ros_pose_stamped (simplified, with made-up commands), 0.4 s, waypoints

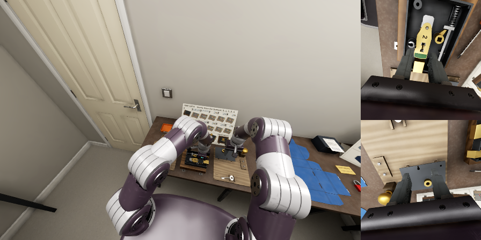R 496 -214 1021, 1 0 -100, -2 100 0, 42. L 437 -31 988, 0 1 -100, 100 1 0, 34. Base. Camera 24 16 1749, 69 16 -70, 22 -98 0
right_pose: {position: {x: 0.4962, y: -0.2139, z: 1.0208}, orientation: {x: -0.011, y: 1.000, z: 0.002, w: 0.003}}
right_gripper: {position: 0.0422}
left_pose: {position: {x: 0.4370, y: -0.0306, z: 0.9877}, orientation: {x: -0.702, y: -0.712, z: -0.005, w: 0.002}}
left_gripper: {position: 0.0339}
base: {forward: 0.0000, left: 0.0000, turn_left: 0.000}

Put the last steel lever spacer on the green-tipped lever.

right_pose: {position: {x: 0.4959, y: -0.2129, z: 1.0212}, orientation: {x: -0.011, y: 1.000, z: 0.001, w: 0.003}}
left_pose: {position: {x: 0.4066, y: 0.0943, z: 0.9941}, orientation: {x: -0.701, y: -0.713, z: 0.010, w: -0.010}}
